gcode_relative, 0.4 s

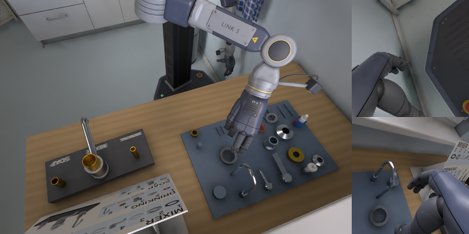R 653 -329 993, -1 0 -100, 50 -87 0, 72, tips 15 3 124, 24 90 125, 6 91 125, -10 41 66, -21 39 60. L 82 240 435, -49 0 -87, -87 0 49, 96, tips 15 12 123, 21 -106 124, 4 -106 125, -13 -107 122, -28 -104 102. Base. Camera 745 -612 1505, -42 28 -86, 57 82 0

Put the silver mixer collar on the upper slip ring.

T1 G91 G1 X0.6 Y0.7 Z-77.3 A0.0 B0.0 C0.0 S71.8
